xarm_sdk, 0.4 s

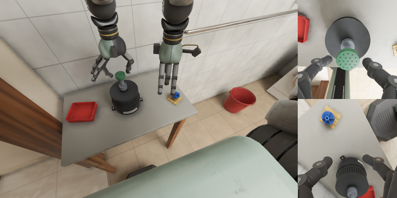R 446 -219 235, 0 -1 -100, -90 44 0, 54, tips 0 -36 145, 23 98 133, 0 35 146, -23 99 132. L 533 -38 237, -1 0 -100, 0 -100 0, 54, tips 0 37 145, 23 -102 129, 0 -35 147, -23 -102 129. Base. Camera 126 -27 558, 57 -20 -80, -33 -94 0
right.set_servo_cartesian([446.3, -219.0, 234.7, -179.9, -0.6, -116.2])
right.set_gripper_position(362)
right.move_thumb(0.0, -36.5, 144.9)
right.move_index(23.0, 97.6, 133.5)
right.move_middle(0.0, 34.9, 146.3)
right.move_ring(-23.0, 99.1, 132.2)
left.set_servo_cartesian([532.8, -37.9, 237.3, 179.9, 0.6, 0.0])
left.set_gripper_position(363)
left.move_thumb(0.0, 36.7, 144.8)
left.move_index(23.0, -102.1, 129.2)
left.move_middle(0.0, -34.9, 146.7)
left.move_ring(-23.0, -102.1, 129.1)
base.move(0.0, 0.0, 0.0)

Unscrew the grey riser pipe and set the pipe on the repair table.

right.set_servo_cartesian([446.1, -218.5, 227.7, -179.9, -0.4, -116.2])
right.set_gripper_position(366)
right.move_thumb(0.0, -37.3, 145.0)
right.move_index(23.0, 101.6, 129.5)
right.move_middle(0.0, 35.0, 146.8)
right.move_ring(-23.0, 102.7, 128.6)
left.set_servo_cartesian([531.0, -38.5, 169.4, 179.8, 0.5, 0.0])
left.set_gripper_position(309)
left.move_thumb(0.0, 31.7, 144.8)
left.move_index(23.0, -102.2, 129.1)
left.move_middle(0.0, -29.9, 146.7)
left.move_ring(-23.0, -102.2, 129.1)
